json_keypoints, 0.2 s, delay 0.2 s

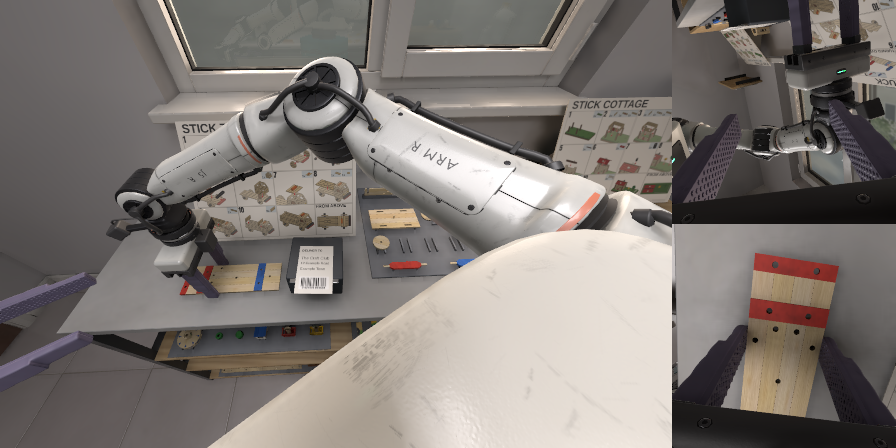R 504 53 14, 0 0 -100, 86 -50 0, 72. L 431 196 183, 0 -100 0, 100 0 0, 89. Base. Head -33 49. Camera 136 -43 497, 55 -36 -75, -55 -84 0
{"right": {"points": [504.6, 52.7, 134.2, 464.7, 76.1, 14.4, 543.9, 30.0, 14.1]}, "left": {"points": [431.4, 315.7, 183.2, 485.6, 195.6, 182.6, 377.1, 195.7, 183.1]}, "base": [0.0, 0.0, 0.000], "head": [-0.578, 0.850]}

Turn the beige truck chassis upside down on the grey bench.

{"right": {"points": [504.8, 52.7, 135.8, 459.1, 79.2, 16.0, 549.5, 26.6, 15.6]}, "left": {"points": [431.4, 315.7, 183.1, 485.5, 195.6, 182.5, 377.0, 195.7, 183.1]}}
